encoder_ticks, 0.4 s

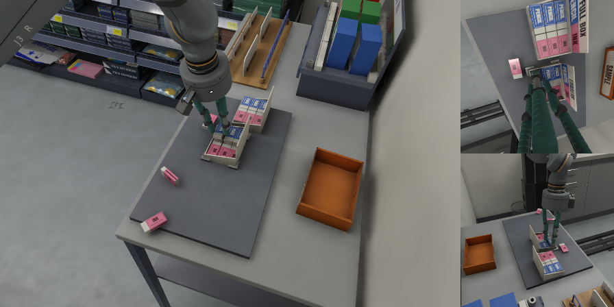R joints 16 3 56 92 -19 25 -45, 640 -220 909, 14 -14 -98, 50 -85 19, 29. Torso joints 868. Camera 122 -396 1483, 60 17 -78, 31 -95 4
2233,2082,2684,3098,1826,2337,1541,29,868

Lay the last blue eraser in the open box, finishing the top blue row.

2233,2080,2695,3084,1826,2340,1541,44,868
